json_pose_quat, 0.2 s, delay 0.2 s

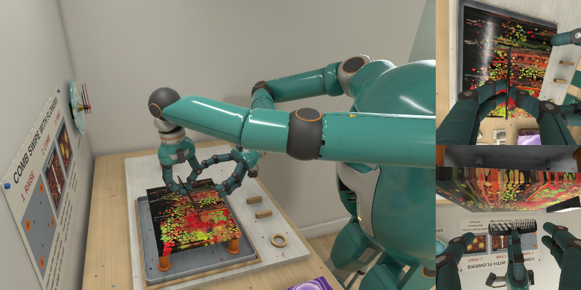R 505 -49 157, 87 34 -37, -36 93 1, 108, tips 0 -63 146, 12 63 147, -12 62 147. L 575 -6 163, -14 -7 -99, -94 -31 15, 0, tips 0 7 144, 12 -8 146, -12 -8 146. Base. Camera 558 630 613, -9 -88 -46, -99 10 1
{"right": {"position": [0.505, -0.049, 0.157], "rotation": [0.552, -0.150, 0.813, 0.105], "gripper": 0.108, "thumb": [0.000, -0.063, 0.146], "index": [0.012, 0.063, 0.147], "middle": [-0.012, 0.062, 0.147]}, "left": {"position": [0.575, -0.006, 0.163], "rotation": [0.068, 0.809, -0.582, -0.037], "gripper": 0.000, "thumb": [0.000, 0.007, 0.144], "index": [0.012, -0.008, 0.146], "middle": [-0.012, -0.008, 0.146]}, "base": [0.000, 0.000, 0.000]}

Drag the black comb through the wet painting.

{"right": {"position": [0.533, -0.137, 0.157], "rotation": [0.491, -0.123, 0.858, 0.084], "gripper": 0.083, "thumb": [0.000, -0.054, 0.145], "index": [0.012, 0.046, 0.146], "middle": [-0.012, 0.043, 0.147]}, "left": {"position": [0.614, 0.000, 0.150], "rotation": [-0.035, 0.790, -0.611, 0.040], "thumb": [0.000, -0.013, 0.133], "index": [0.012, 0.010, 0.137], "middle": [-0.012, 0.009, 0.138]}}
